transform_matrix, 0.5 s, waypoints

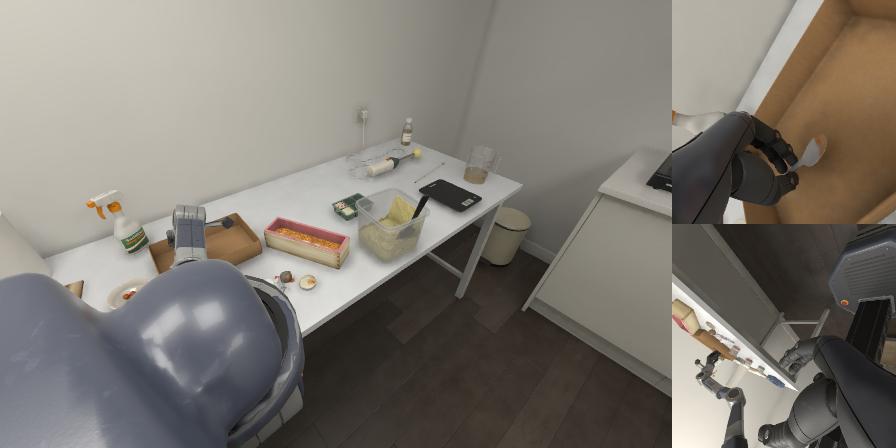R 450 -131 172, -40 85 34, -14 31 -94, 71, tips 15 4 125, 23 90 126, 6 90 125, -10 40 66, -21 39 59. L 122 861 50, -29 4 -96, -13 -99 0, 4, tips 16 -36 124, 24 -55 125, 7 -54 125, -10 -41 60, -22 -40 55. Camera 86 70 677, 49 62 -61, 79 -62 0
right matrix: 0.907 -0.143 -0.396 0.450 0.421 0.311 0.852 -0.131 0.001 -0.940 0.342 0.172; gripper: 0.071; thumb: 0.015 0.004 0.125; index: 0.023 0.090 0.126; middle: 0.006 0.090 0.125; ring: -0.010 0.040 0.066; little: -0.021 0.039 0.059
left matrix: 0.949 -0.134 -0.285 0.122 -0.128 -0.991 0.039 0.861 -0.288 -0.001 -0.958 0.050; gripper: 0.004; thumb: 0.016 -0.036 0.124; index: 0.024 -0.055 0.125; middle: 0.007 -0.054 0.125; ring: -0.010 -0.041 0.060; little: -0.022 -0.040 0.055

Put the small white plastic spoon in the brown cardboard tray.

right matrix: 0.907 -0.143 -0.396 0.450 0.421 0.312 0.852 -0.132 0.002 -0.939 0.343 0.172; thumb: 0.015 0.004 0.124; index: 0.023 0.090 0.125
left matrix: 0.943 -0.134 -0.305 0.123 -0.127 -0.991 0.042 0.861 -0.307 -0.001 -0.952 0.022; gripper: 0.000; thumb: 0.016 -0.039 0.123; index: 0.023 -0.052 0.124; middle: 0.006 -0.053 0.125
